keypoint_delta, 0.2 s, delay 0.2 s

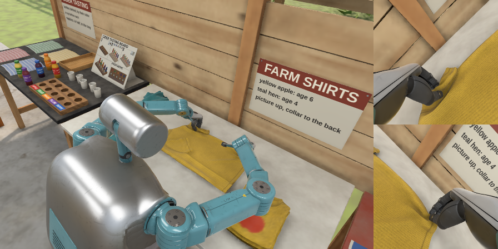R 333 871 915, 10 99 12, 60 -16 78, 0, tips 16 44 122, 22 55 124, 5 54 124. L 93 891 1153, 3 100 3, -67 5 -74, 0, tips 16 -41 123, 21 -57 125, 4 -56 124. Base. Camera 906, 3 60 80, 100 -4 0

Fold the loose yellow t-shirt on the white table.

R498499499t502524488i498482492m500492496 L490482489513500515507498508t501487495i500511496m500504499 B500500500
